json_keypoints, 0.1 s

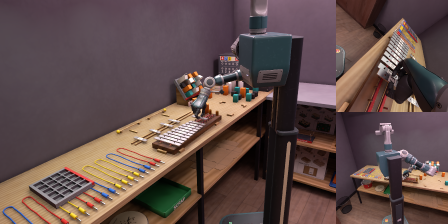R 269 -326 69, 9 -7 -99, 66 75 1, 8, tips 18 30 107, 18 63 108, 7 45 63, -10 42 56, -22 41 51. Base. Camera 483 1197 670, -1 -94 -34, -100 4 -6
{"arm": {"points": [258.5, -317.8, 187.9, 259.8, -336.4, 68.5, 278.6, -315.0, 68.8], "thumb": [17.6, 30.1, 106.7], "index": [17.7, 62.6, 108.4], "middle": [6.7, 44.5, 63.0], "ring": [-9.8, 42.0, 56.1], "little": [-22.0, 41.5, 51.2]}, "base": [0.0, 0.0, 0.000]}

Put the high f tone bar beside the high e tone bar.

{"arm": {"points": [259.8, -317.6, 180.9, 262.4, -331.9, 61.4, 275.7, -316.9, 61.6], "thumb": [17.6, 36.9, 103.3], "index": [18.8, 54.7, 104.8], "middle": [6.7, 44.6, 62.9], "ring": [-9.9, 42.1, 55.9], "little": [-21.4, 40.6, 51.8]}, "base": [0.1, 0.1, 0.000]}
